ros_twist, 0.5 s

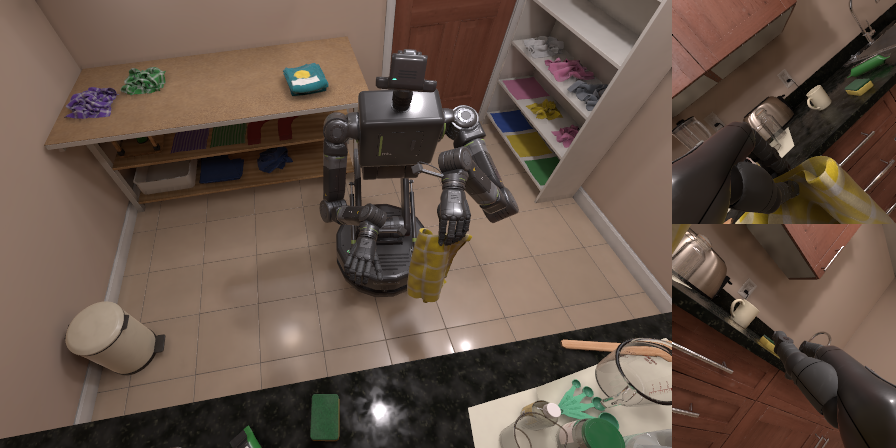R 595 -158 890, 69 -20 -70, 67 -18 72, 0, tips 64 95 79, 23 80 105, 5 85 111, -13 78 106, -32 68 91. L 558 59 1059, 49 -9 -87, -86 14 -50, 0, tips 16 -38 125, 19 -53 126, 4 -53 125, -12 -46 121, -28 -49 109. Base. Camera 1092 -207 1863, -60 -2 -80, 1 100 -4

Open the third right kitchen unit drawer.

right_twist: {linear: {x: 0.000, y: -0.002, z: -0.001}, angular: {x: 0.00, y: 0.00, z: 0.00}}
right_gripper: {position: 0.000}
right_thumb: {thumb_x: 0.000, thumb_y: 0.000, thumb_z: 0.000}
right_index: {index_x: 0.000, index_y: 0.000, index_z: 0.000}
right_middle: {middle_x: 0.000, middle_y: 0.000, middle_z: 0.000}
right_ring: {ring_x: 0.000, ring_y: 0.000, ring_z: 0.000}
right_little: {little_x: 0.000, little_y: 0.000, little_z: 0.000}
left_twist: {linear: {x: 0.001, y: -0.002, z: 0.000}, angular: {x: 0.00, y: 0.00, z: 0.00}}
left_gripper: {position: 0.000}
left_thumb: {thumb_x: 0.000, thumb_y: 0.000, thumb_z: 0.000}
left_index: {index_x: 0.000, index_y: 0.000, index_z: 0.000}
left_middle: {middle_x: 0.000, middle_y: 0.000, middle_z: 0.000}
left_ring: {ring_x: 0.000, ring_y: 0.000, ring_z: 0.000}
left_little: {little_x: 0.000, little_y: 0.000, little_z: 0.000}
cmd_vel: {linear: {x: 0.109, y: -0.236}, angular: {z: 0.213}}
